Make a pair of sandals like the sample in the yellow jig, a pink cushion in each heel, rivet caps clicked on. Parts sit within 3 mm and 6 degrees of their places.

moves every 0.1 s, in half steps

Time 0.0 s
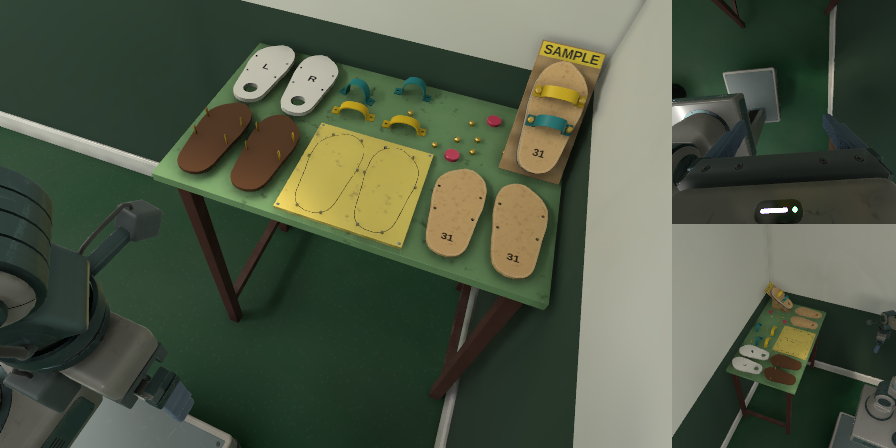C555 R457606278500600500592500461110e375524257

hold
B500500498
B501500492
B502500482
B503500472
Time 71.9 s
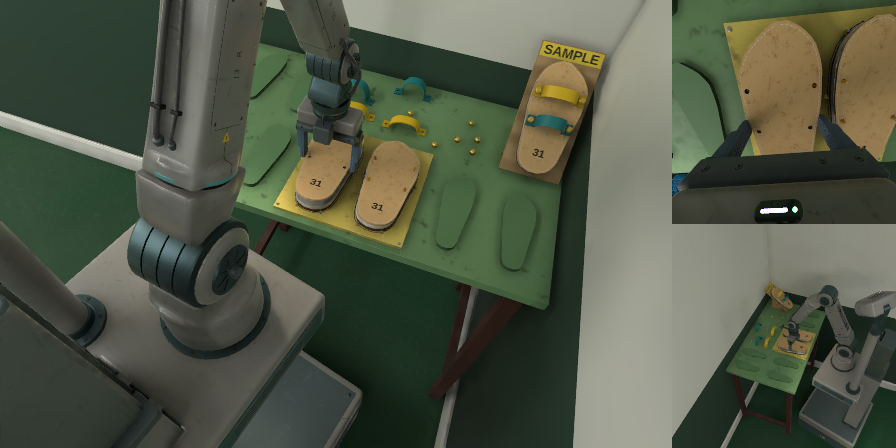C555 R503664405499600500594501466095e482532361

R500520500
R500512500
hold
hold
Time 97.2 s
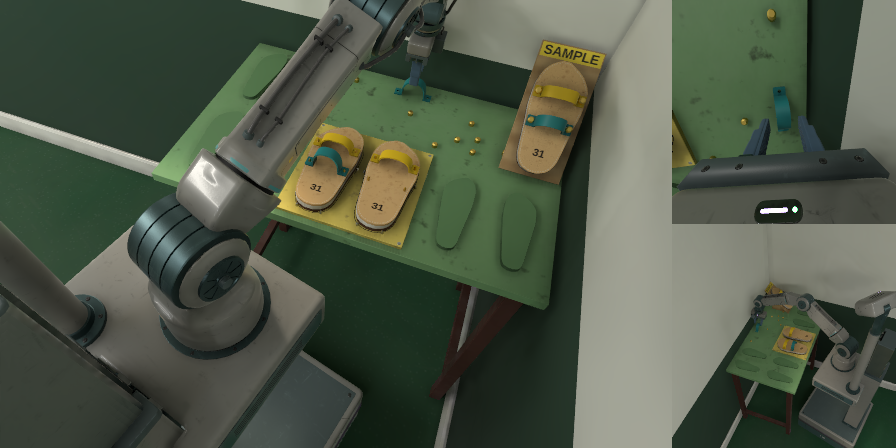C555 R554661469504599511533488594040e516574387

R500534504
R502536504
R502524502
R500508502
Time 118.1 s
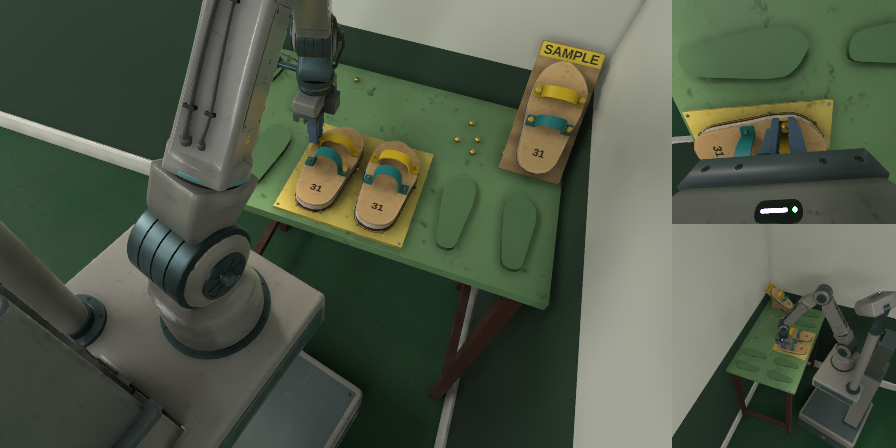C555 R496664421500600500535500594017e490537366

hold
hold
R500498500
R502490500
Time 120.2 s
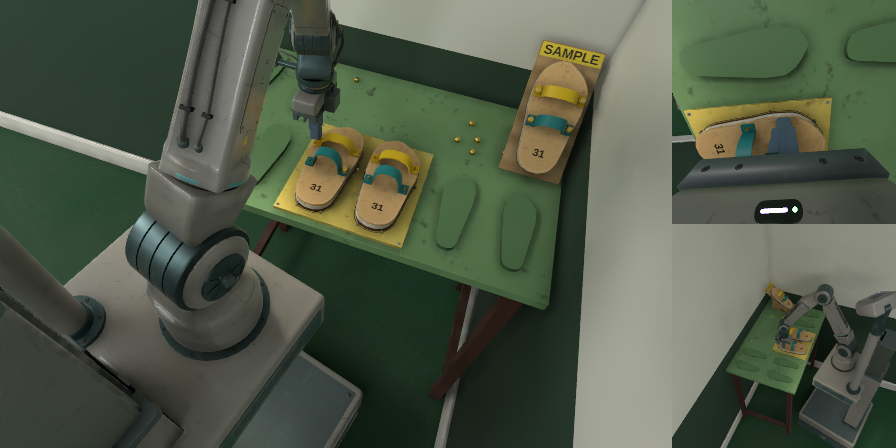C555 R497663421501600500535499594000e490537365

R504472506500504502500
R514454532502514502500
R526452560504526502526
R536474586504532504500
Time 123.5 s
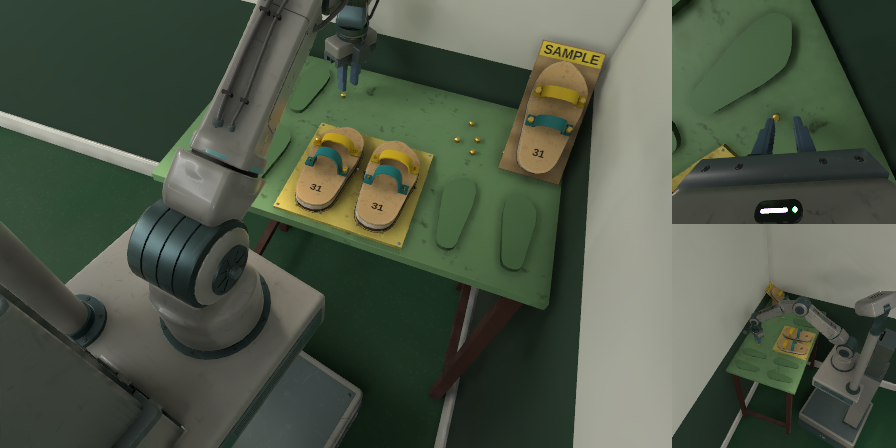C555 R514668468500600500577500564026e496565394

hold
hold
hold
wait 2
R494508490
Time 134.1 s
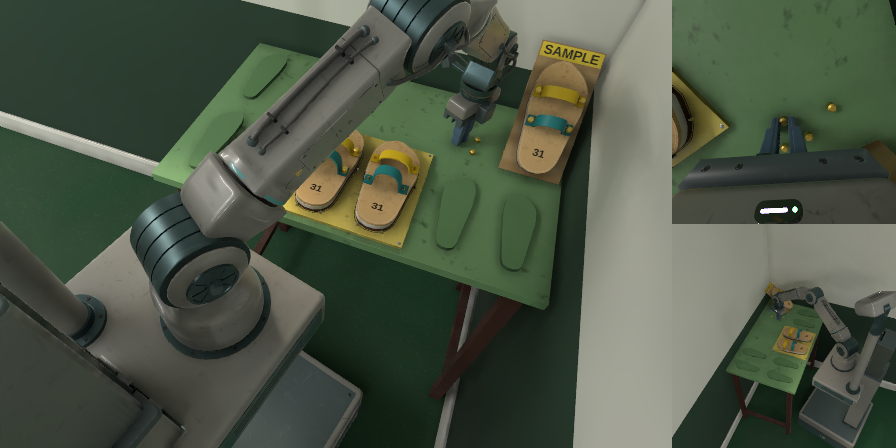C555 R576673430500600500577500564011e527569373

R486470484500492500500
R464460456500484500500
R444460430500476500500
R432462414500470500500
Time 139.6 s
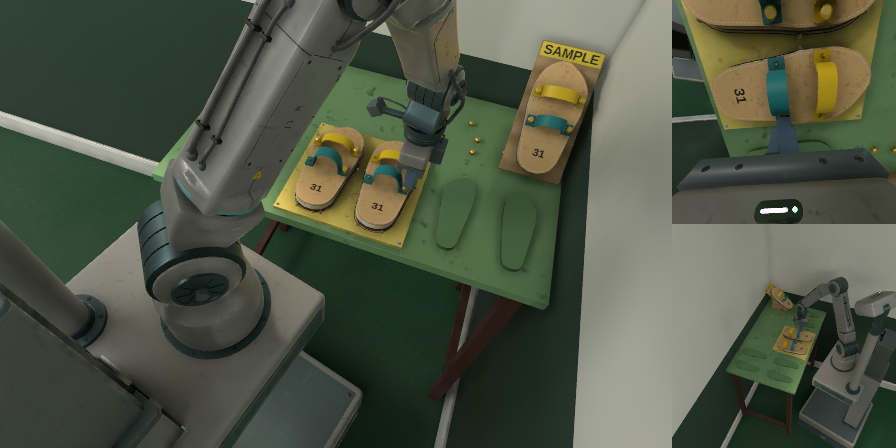C555 R542662388500600500535500594000e507536343

R568480554500512500526
R588500570500516500500
R594510575500516500500
R592514575500516500500
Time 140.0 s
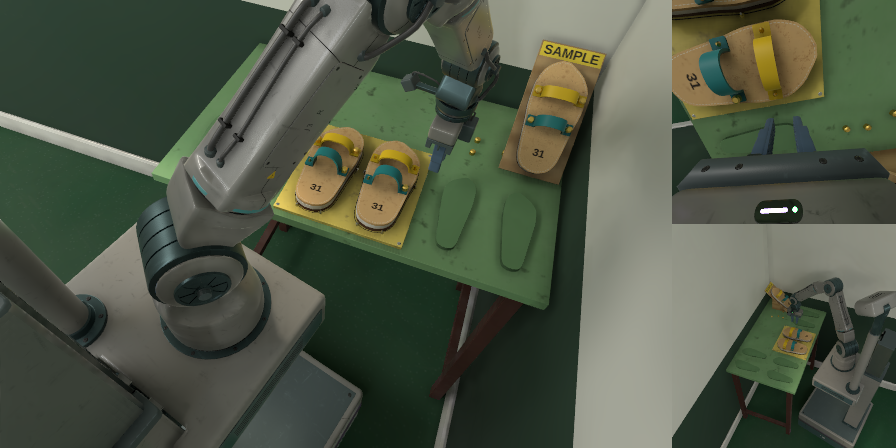C555 R559659402500600500545500590026e516544350

R592520575500516500500
R592524575500518498500
R586526568500516498500
R566530552502512498500
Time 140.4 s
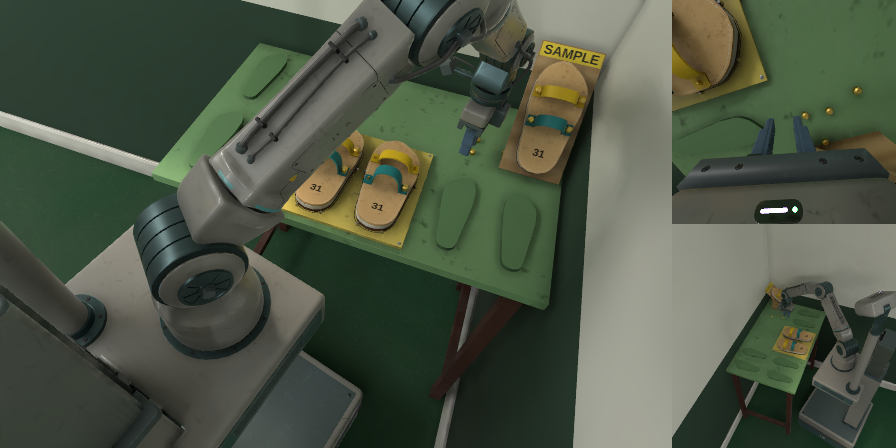C555 R577664416500600499555501584026e527560361

R542528534502508498500
R520516516
hold
hold
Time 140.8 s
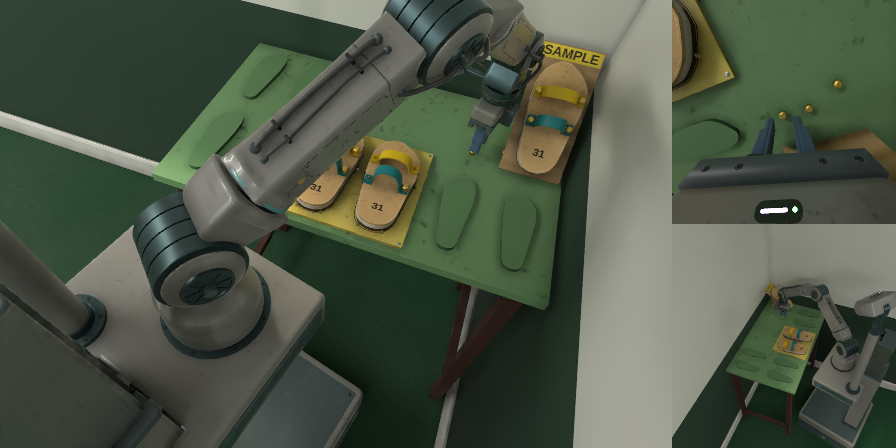C555 R583668421500600500558500582026e530567365

hold
R500502500
hold
hold
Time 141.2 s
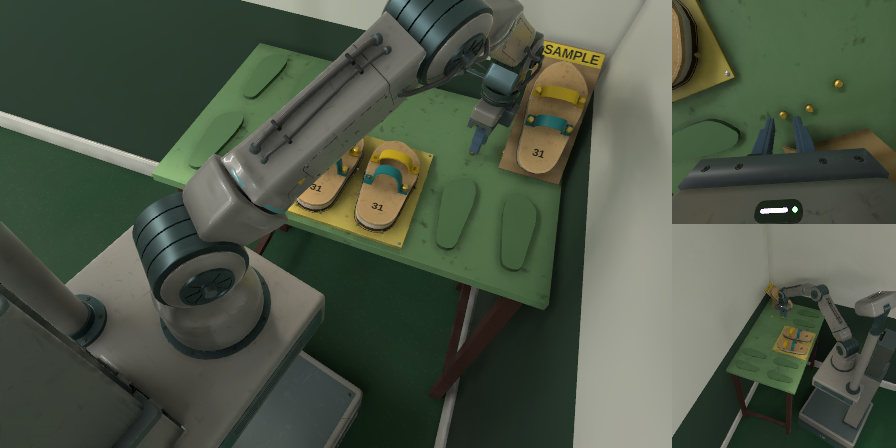C555 R583668421500600500558500582026e530567365

hold
R500508500500502500500
R500516500
R500526500
R500526500
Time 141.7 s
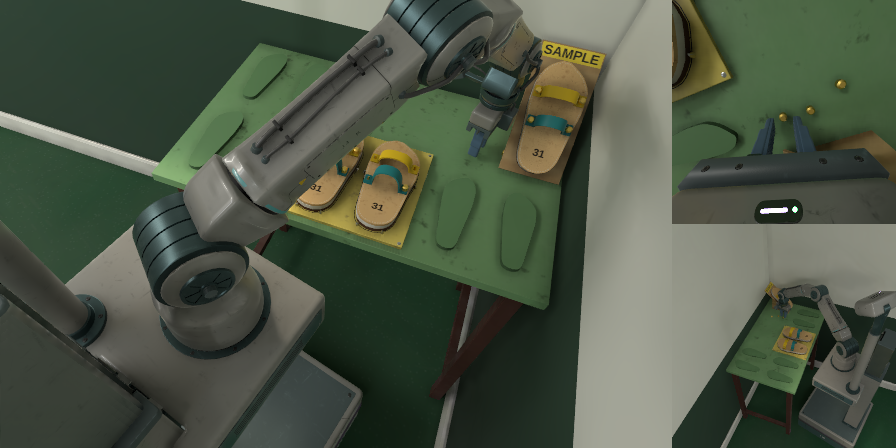C555 R583671421500600500558500581026e531568365

R500518500
hold
hold
R500500500500500500474
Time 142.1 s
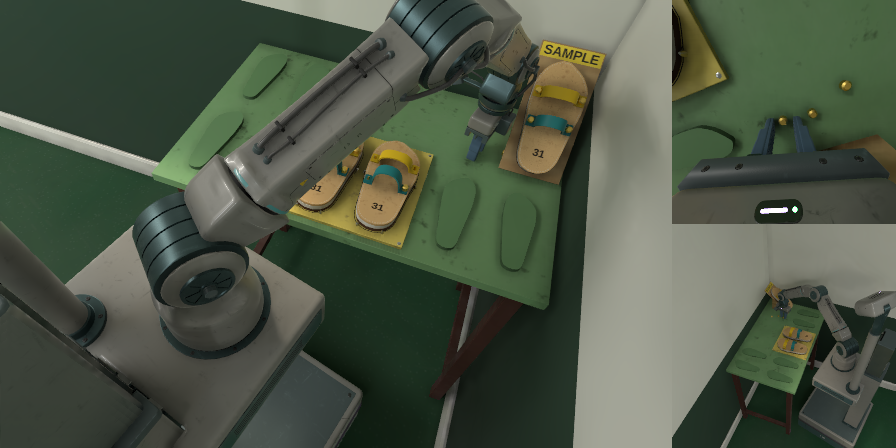C555 R583673421500600500558500581026e531569366

hold
hold
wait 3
R494484496500498500500
R484468490500494500500
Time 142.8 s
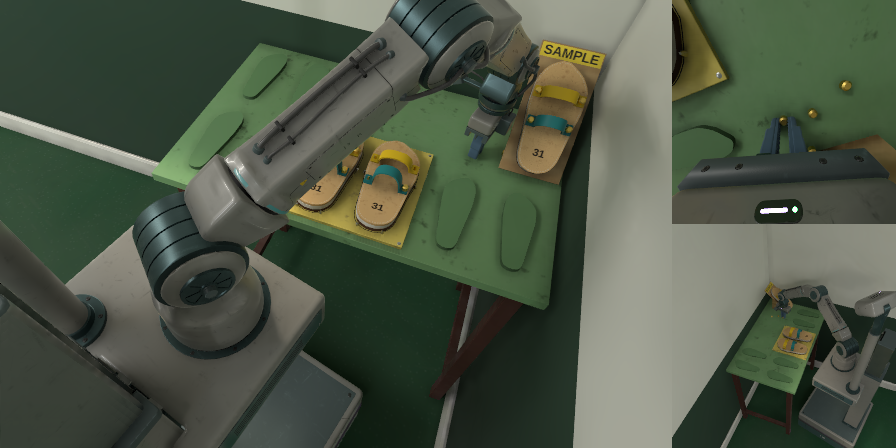C555 R583673421500600500558500581011e531569365

R454456474500488500500
R426454458500484502500
R408456447500482502500
R404464445500480500500
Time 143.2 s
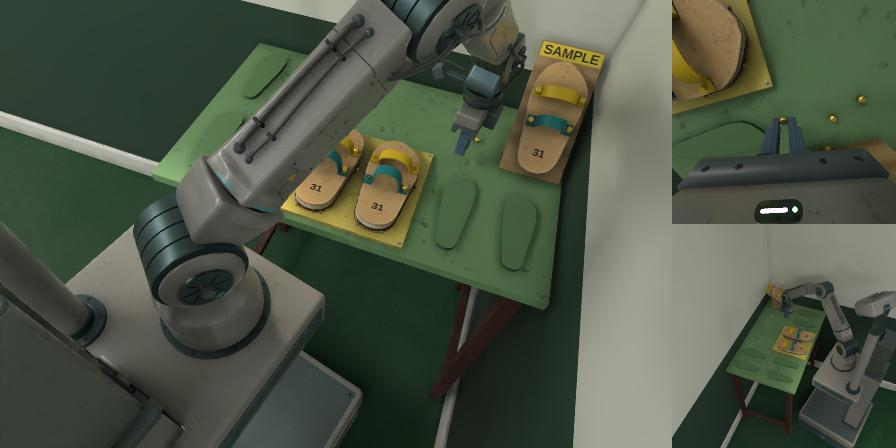C555 R570664413500600501549499587011e524554358

R402472443498478500500
R404480445498480502500
R424494458500484502500
R450508472500490502500
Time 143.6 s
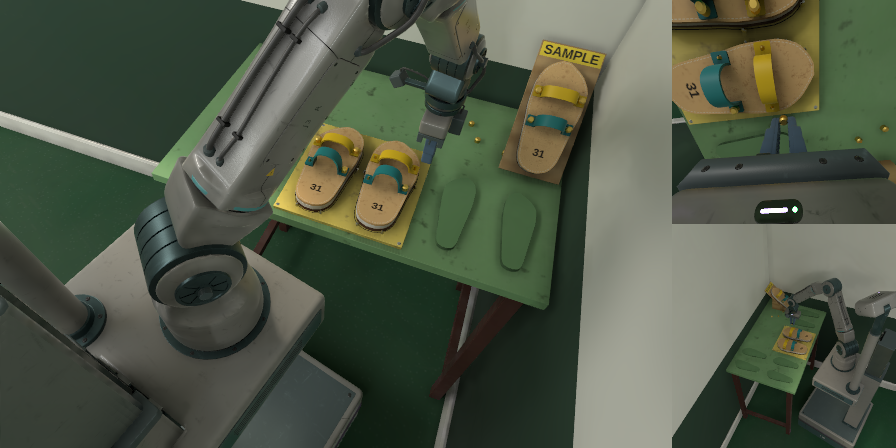C555 R551660403500600500537500593011e513542350

R476510488
hold
R500500500
hold
hold
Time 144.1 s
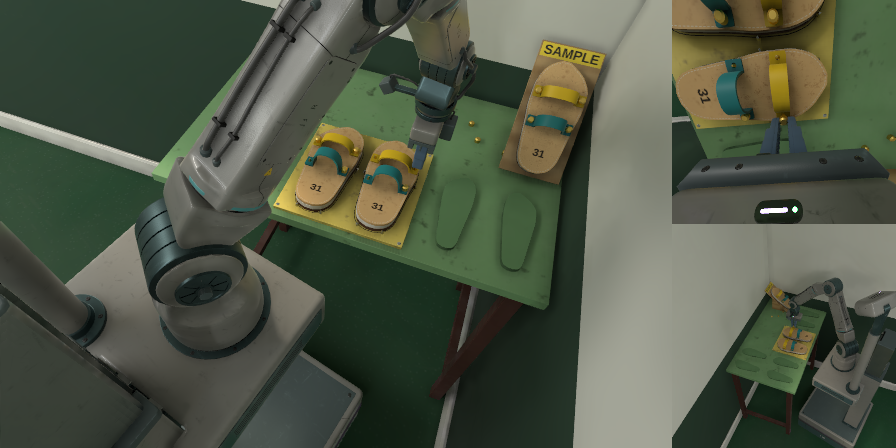C555 R548661401500600500535500594011e512541349

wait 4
R500506500
R502512500
R502518500
R500516500500498498500
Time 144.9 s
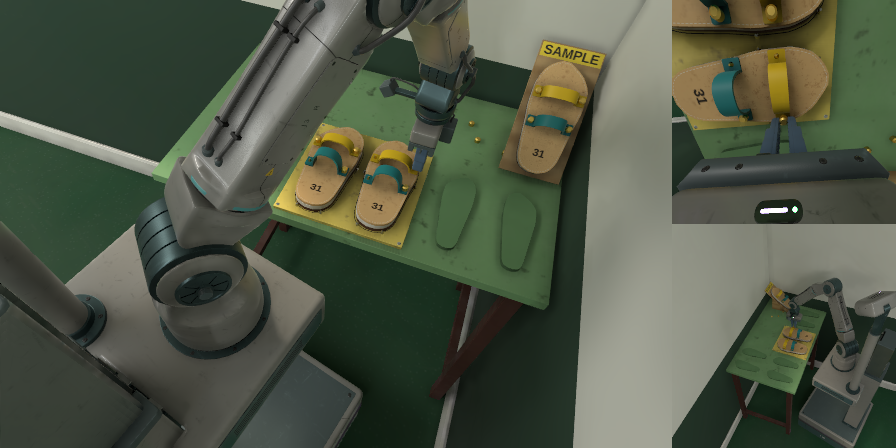C555 R548663401500600500535500594011e513542350

R498510500
R498504500500500500500
hold
R500500500
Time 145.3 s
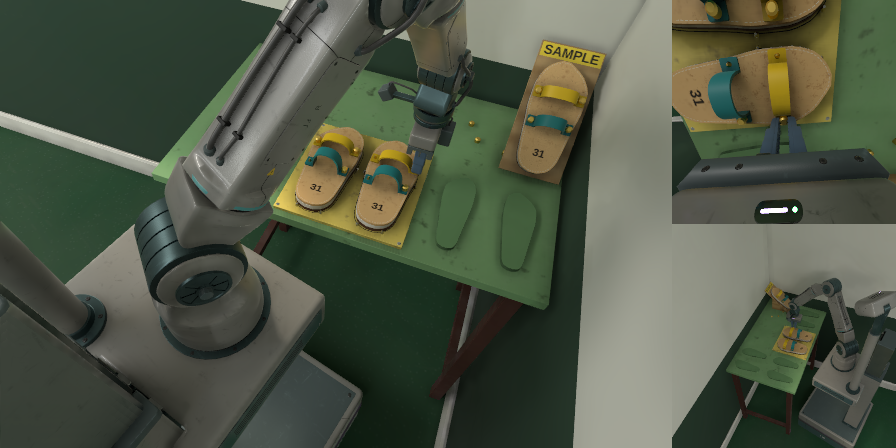C555 R548664401500600500535500594011e513542351

R500498500500500500510
R500500500500500500506
R500500500
hold
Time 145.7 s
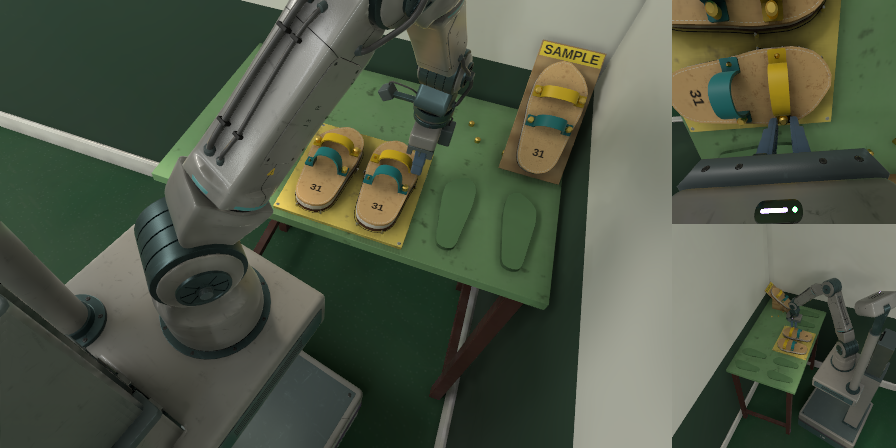C555 R548664401500600500535500594017e513542351

R500498500
R500490500
R500482500
R498484500
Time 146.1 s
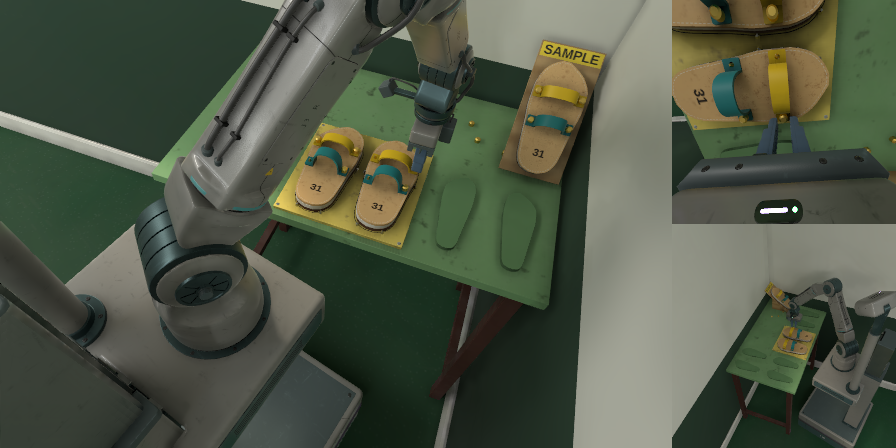C555 R548662401500600500535500594017e513541350

hold
hold
R500500500500500500483
hold
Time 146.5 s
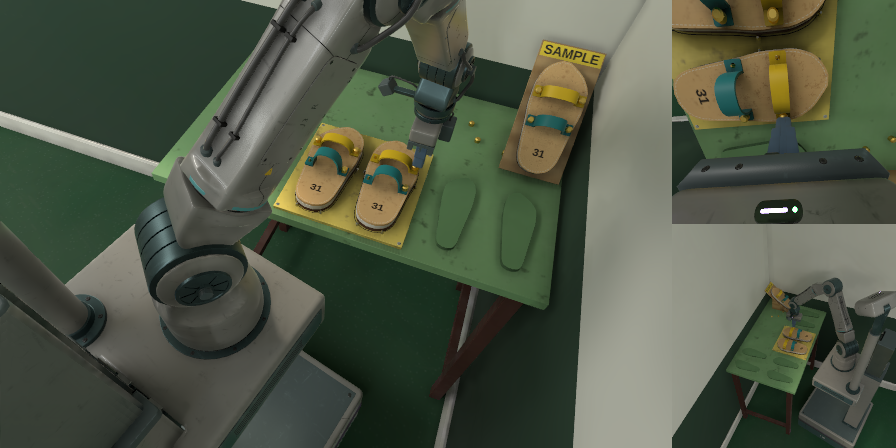C555 R548662401500600500535500594000e512541350

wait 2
R500502500
R500510500
R500518500
R500524500
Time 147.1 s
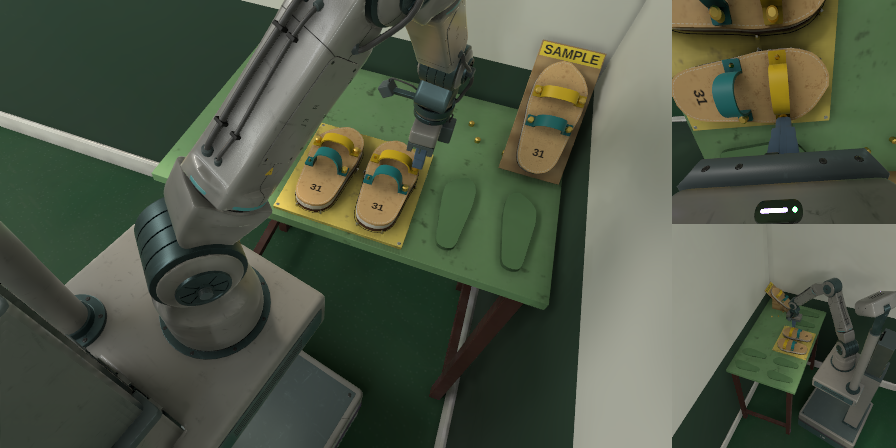C555 R548663402500600500535500594000e513542350

R500532500
R500532500
R500532500
hold
hold
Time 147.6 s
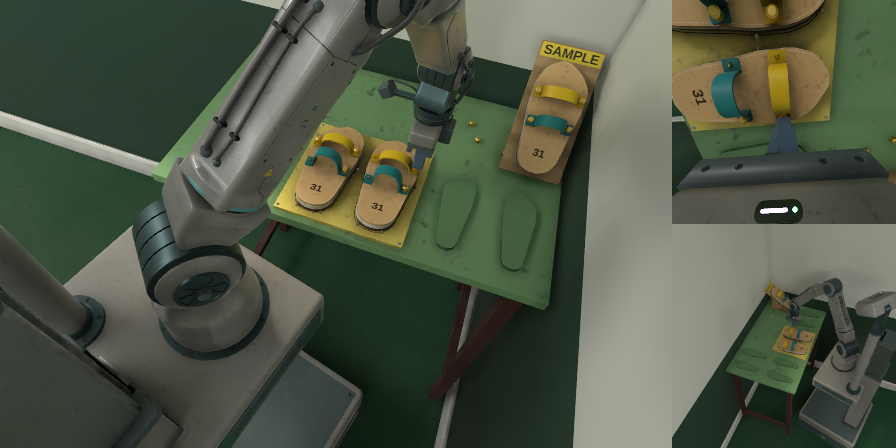C555 R548663401501600501535499594000e513542351

R502502500
R506476506
R524468530498500498500
R544476556498500494526
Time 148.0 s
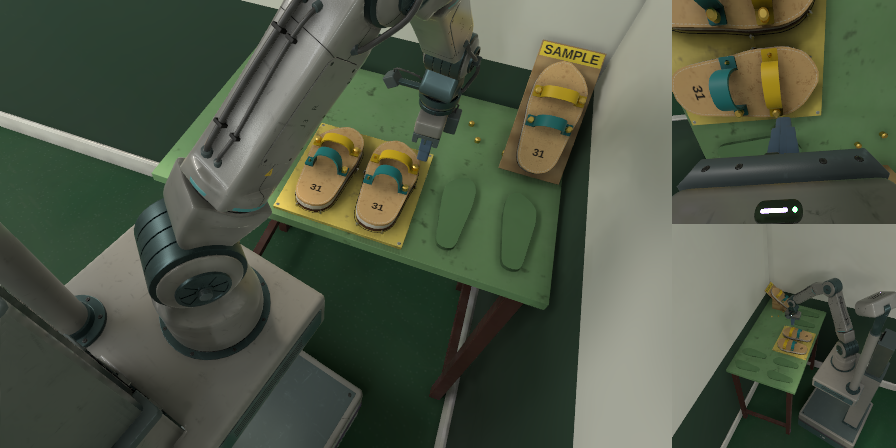C555 R551659405501600499535500594000e512542350

R560498576498500494500
R566506582498500494500
R566508584498500494500
R566512584498500492500
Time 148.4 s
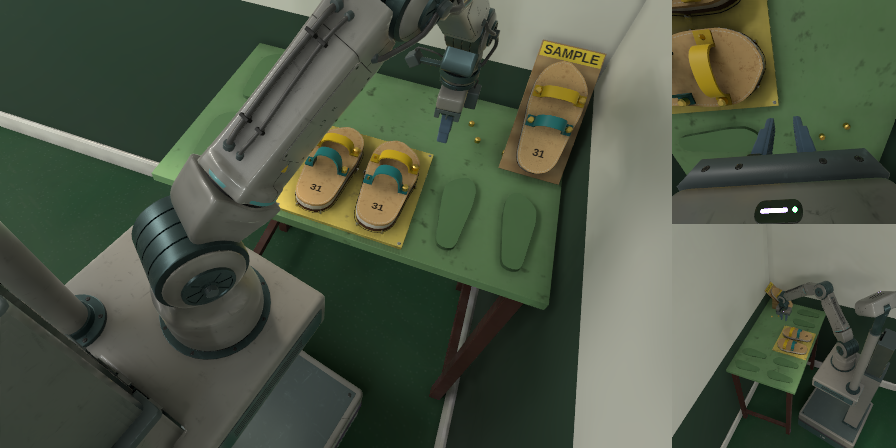C555 R564660422505600497535501594026e519552361

R566518584500500492500
R566518582500500492500
R566522580498500494500
R562526576498500494500
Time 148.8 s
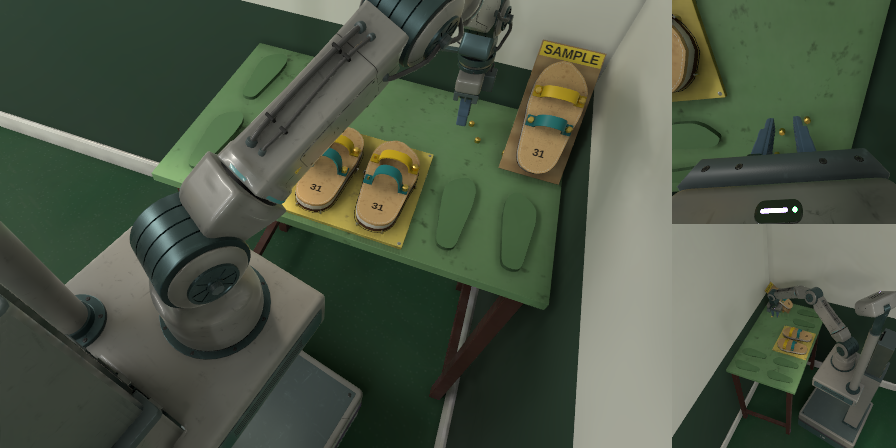C555 R578664439509600496535501594026e525568374

R548528556
R530524532500500496500
R514514514
hold
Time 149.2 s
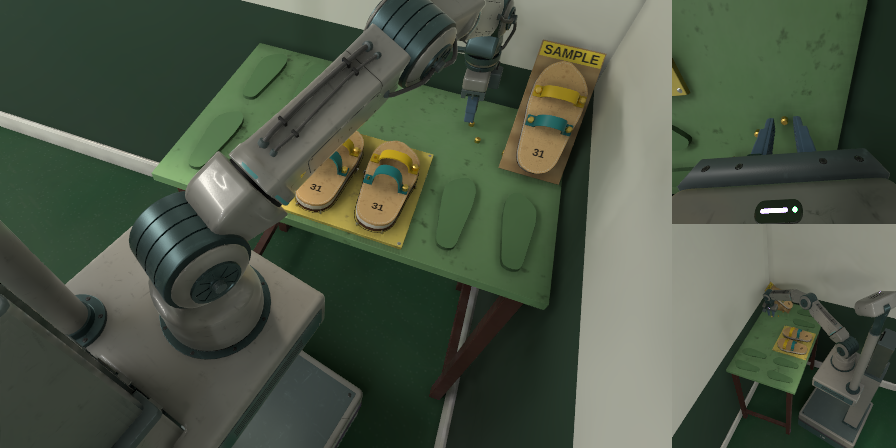C555 R583668445511599495535500594026e527581381

hold
R500500498
hold
hold
hold
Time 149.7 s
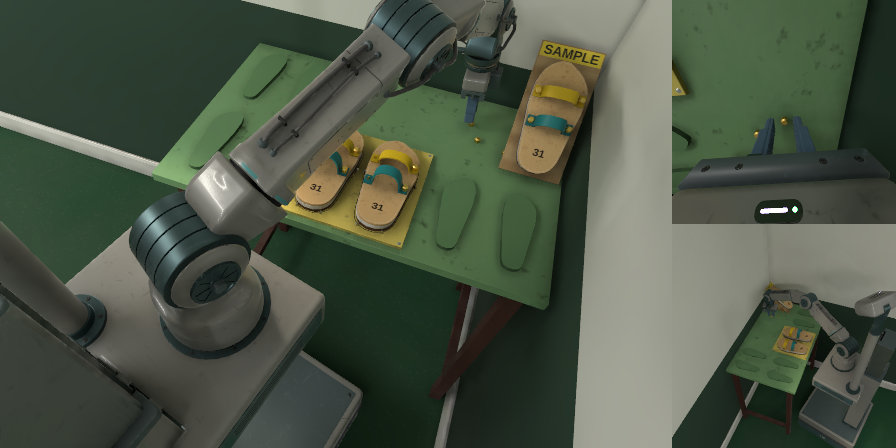C555 R583668445511599496535500594026e527581381

R502508500
R504516500
R504526498
R504528498
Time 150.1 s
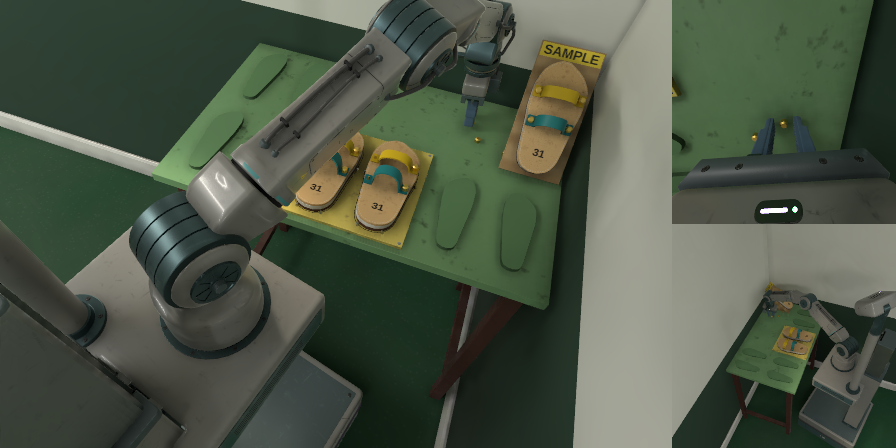C555 R584671445511599496535500594026e527583382

R502520498
hold
hold
R500500500500500500474
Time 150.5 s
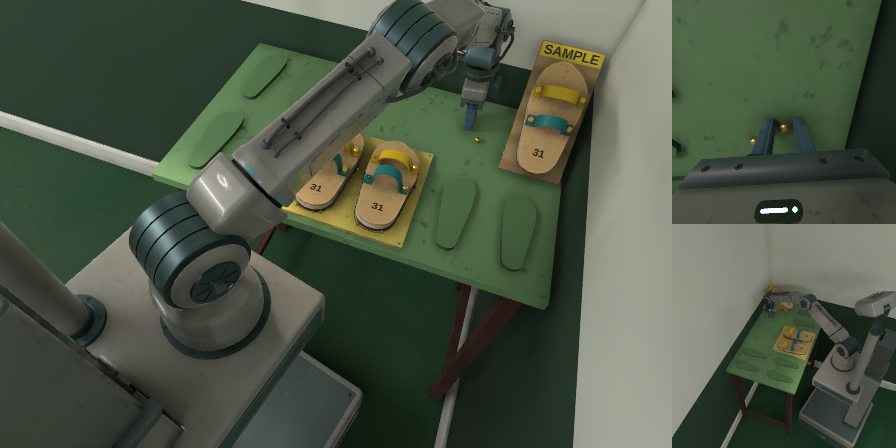C555 R584674445511599496535500594026e528584382

R500500500
hold
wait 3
R494482500
R486466494
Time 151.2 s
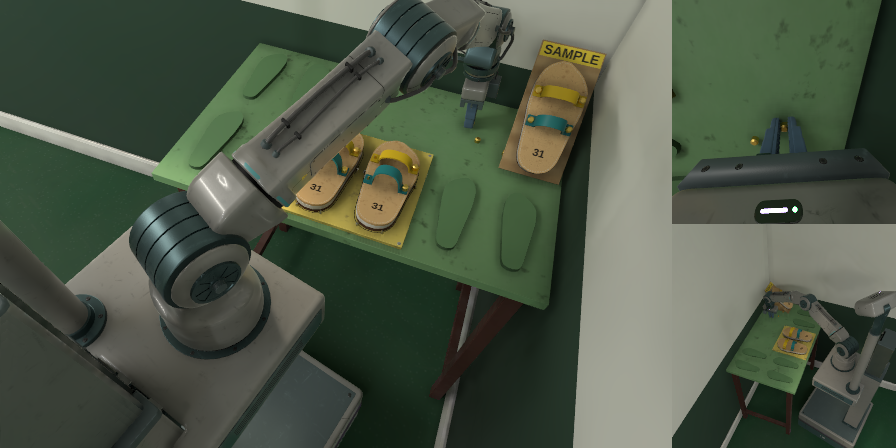C555 R584673445511599496535500594011e528583382

R460452480
R436450462
R418452452
R412462446
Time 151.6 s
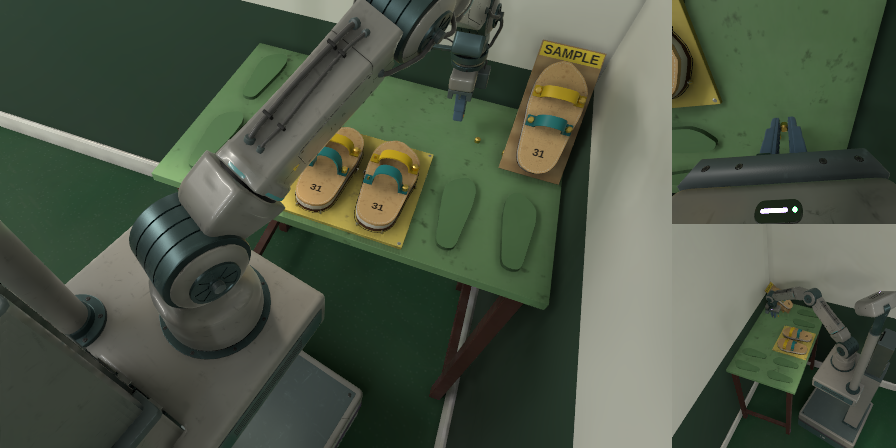C555 R573663438512599496535500594011e522566375

R410472443
R408476443
R408478443
R408484443
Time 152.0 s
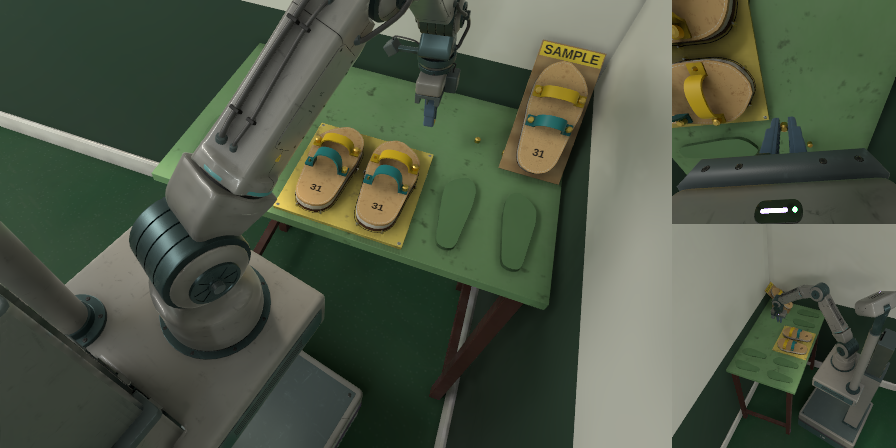C555 R554657427512599496535500594011e511549366

R408488441
R406494441
R408502441
R416512446
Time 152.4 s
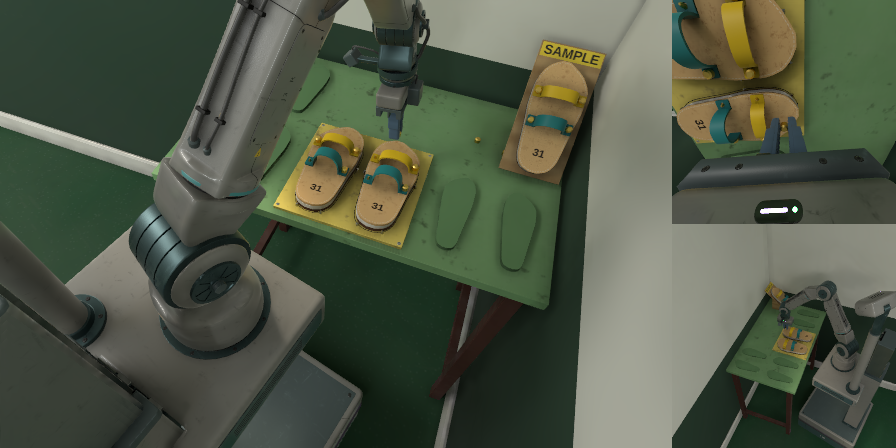C555 R535656415512599496535500594011e500538359

R440522462
R466528480
R488520492500500500500
R496508498
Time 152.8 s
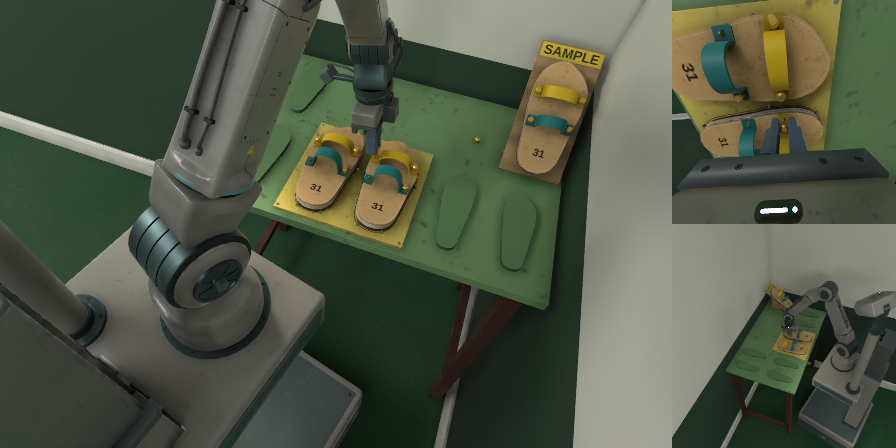C555 R526661410511599496535500594011e497536359

hold
hold
R502500500
hold
hold
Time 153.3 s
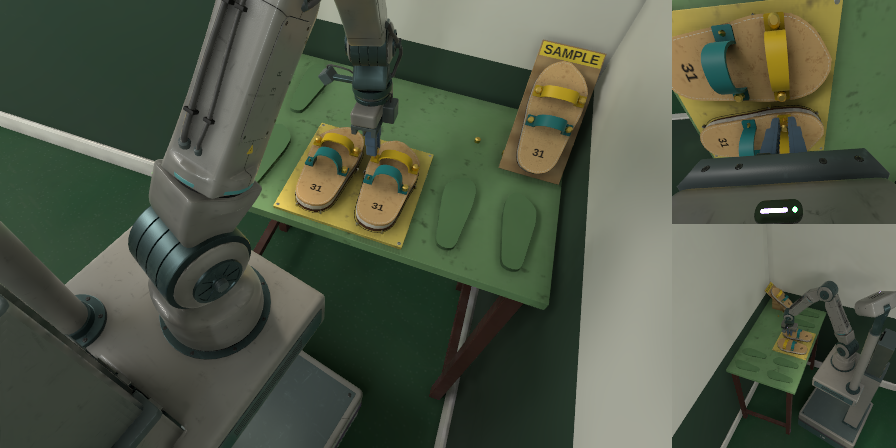C555 R526661410512599496535500594011e496536359

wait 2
R502506500
R502514500
R502518500
R500518500
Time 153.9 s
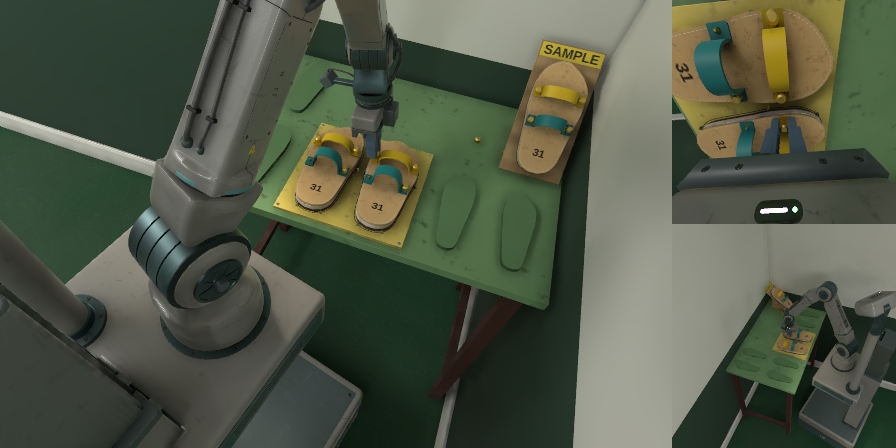C555 R526663410512599496535500594011e497537360

hold
hold
hold
R500500500500500500510
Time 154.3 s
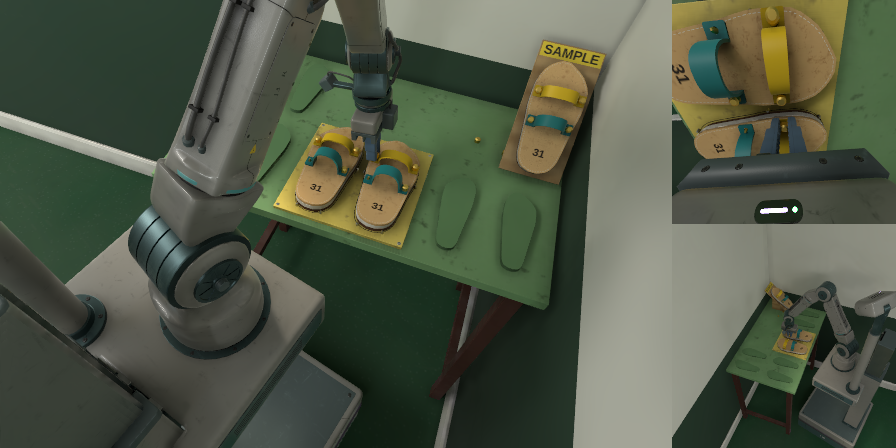C555 R526664410512599496535500594011e498538361

R500500500500500500506
hold
hold
R500498500
R500488500
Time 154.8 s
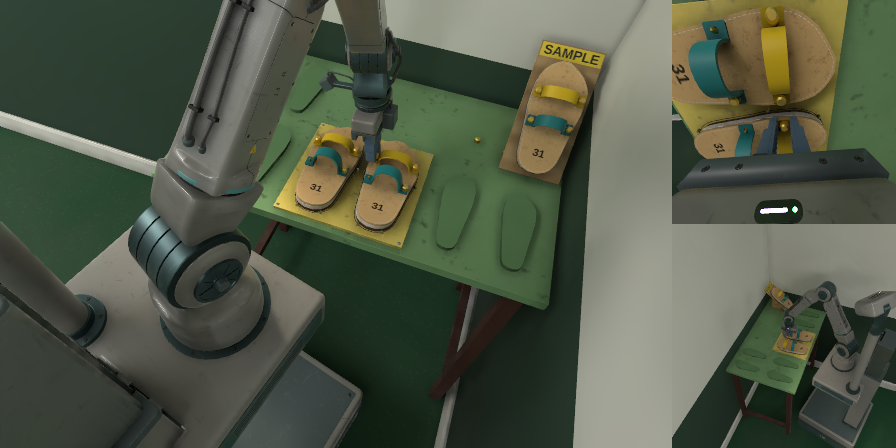C555 R526664410512599496535500594017e498538361

R500478500500500502500
R500482500504500512500
R500496500508500522500
R502502498506500520500
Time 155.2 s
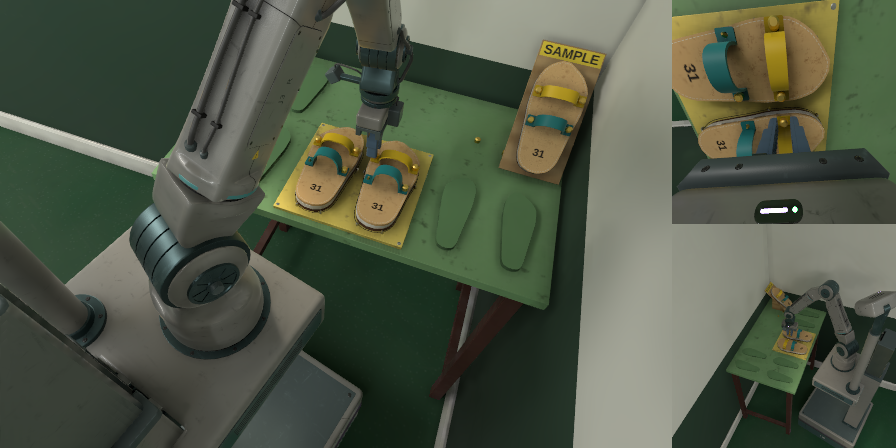C555 R526661410504600499535500594017e501537357

hold
hold
R500500502502500500483
hold
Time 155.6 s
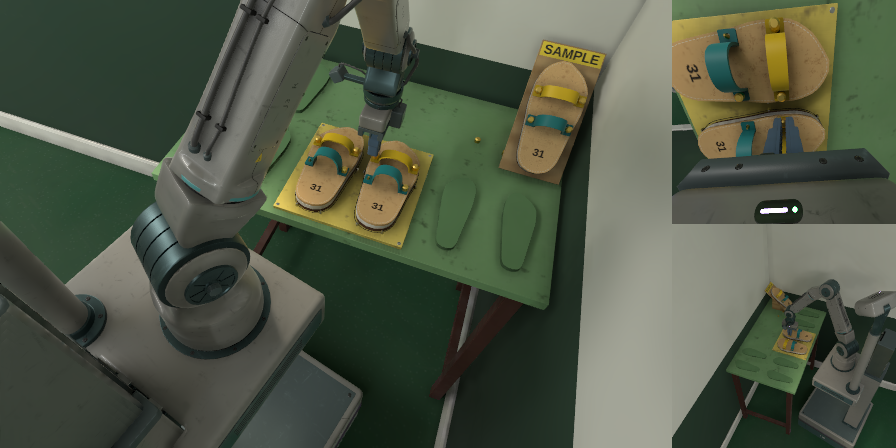C555 R526662410500600500535500594005e503538355

hold
hold
hold
R500510498
R500518498
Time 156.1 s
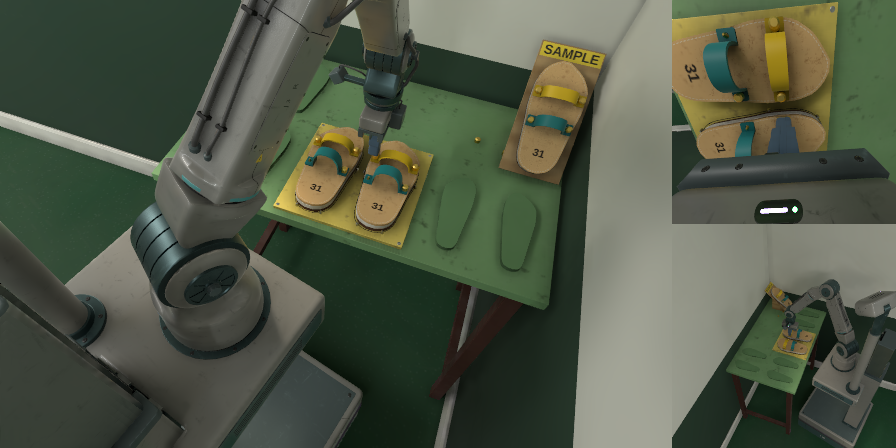C555 R526663410500600501535500594000e503538355

R500526500
R500532500
R500532500498500500500
hold
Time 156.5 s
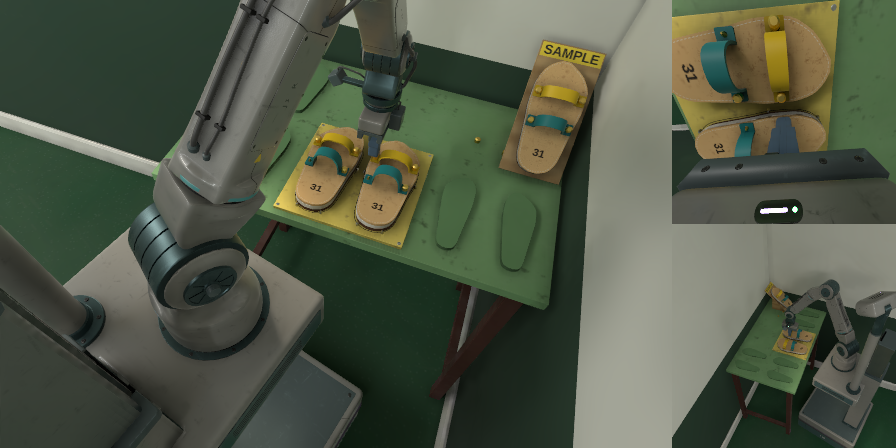C555 R526663410501600500534499594000e503538356

hold
R500500500500502502500
R506472502498506502500
R532454514498514500500
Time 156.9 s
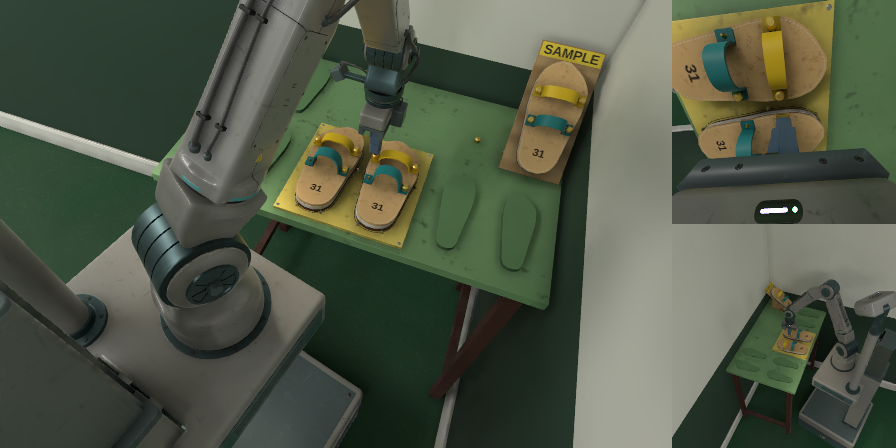C555 R527660410501600499537500593000e502537355

R562452526498524498526
R586474536496532498500
R594490541494534498500
R596500541496534496500
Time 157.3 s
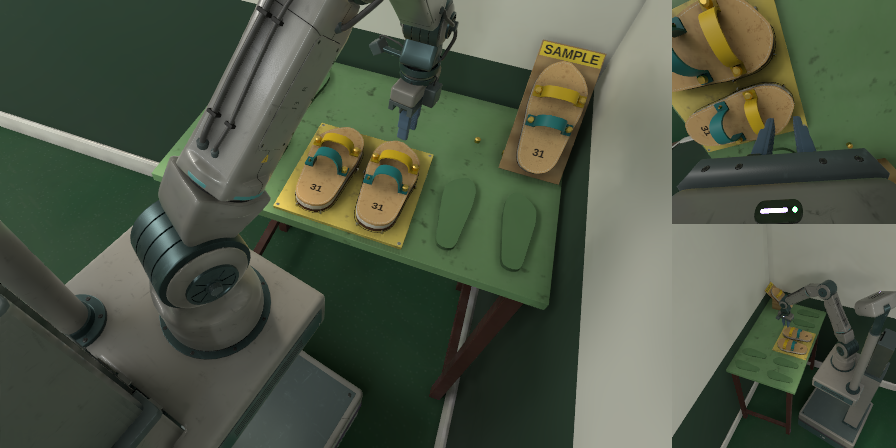C555 R545654417501600496557502582026e507541358

R598506543496534496500
R598512541496536496500
R598516541496536496500
R596520541498534494500
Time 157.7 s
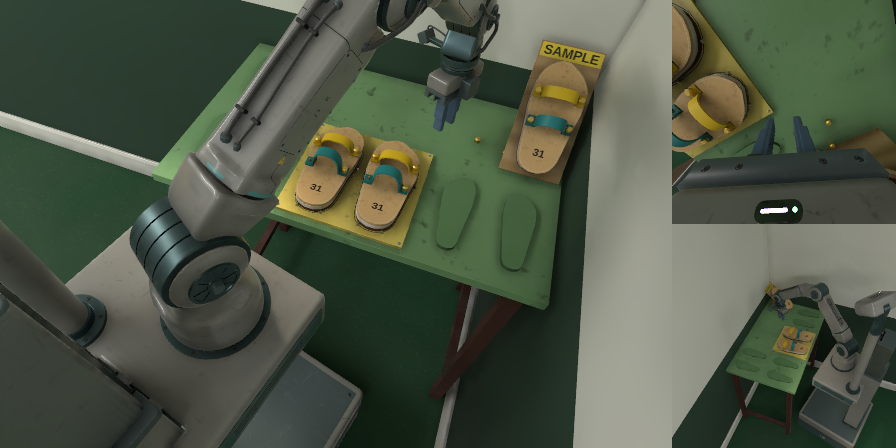C555 R565657426502600493576503565026e516553368

R596526541498534494500
R592534537496534494500
R584540532496532494500
R560542520498524494500
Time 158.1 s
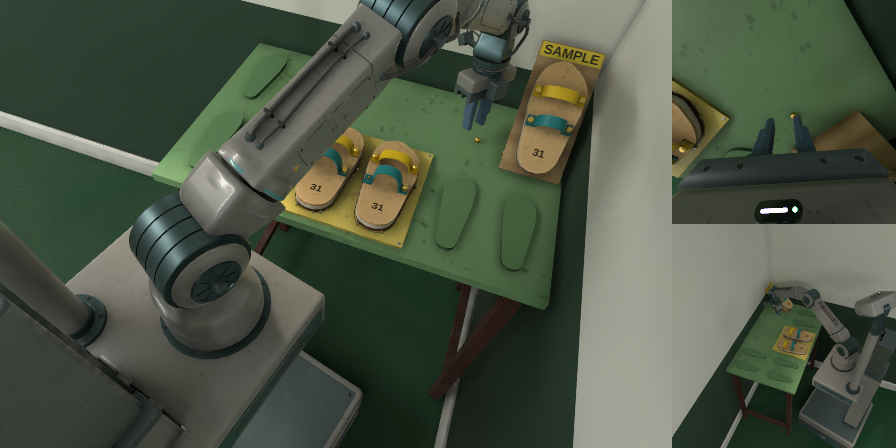C555 R583664433504599489589502546026e524572378

R534536510500516496500
R512520502500508496500
hold
hold
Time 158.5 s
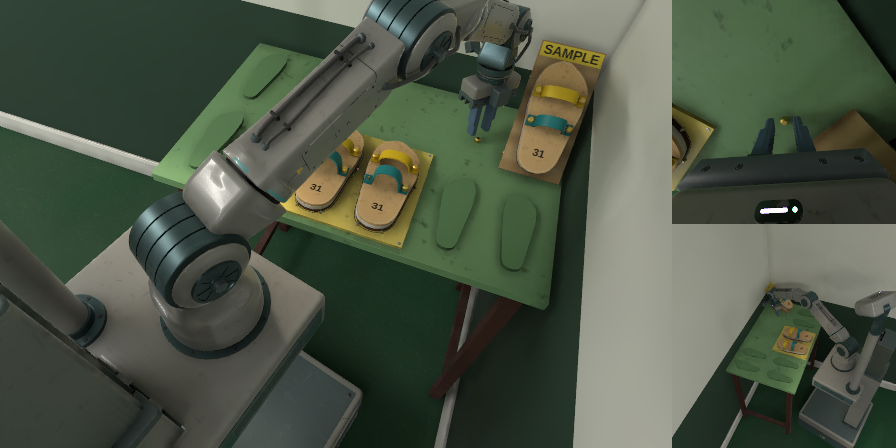C555 R586668433505599488591500541026e526578380

hold
hold
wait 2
R500508500
R500518500
